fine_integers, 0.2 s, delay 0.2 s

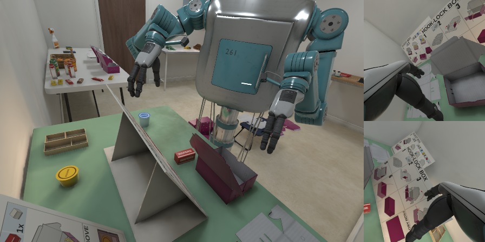R 431 -228 268, 0 0 -100, 100 0 0, 96, tips 15 -12 123, 21 106 124, 4 106 125. L 401 164 212, 9 5 -99, -99 11 -8, 96, tips 15 12 123, 21 -106 124, 4 -106 125. Base. Camera 859 90 465, -79 -34 -51, -44 89 10
43053,-22841,26786,-22205,-22202,18,9600,1501,-1200,12308,2122,10562,12426,403,10631,12533,40128,16385,21247,-20342,22621,-337,9600,1516,1198,12310,2121,-10566,12424,411,-10619,12530,0,0,0

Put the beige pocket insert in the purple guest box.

43041,-22707,26829,-22213,-22215,3,9600,1500,-1198,12309,2123,10560,12426,403,10630,12534,40132,16528,21250,-20348,22621,-328,9600,1514,1198,12310,2122,-10566,12424,411,-10619,12530,225,-1110,317
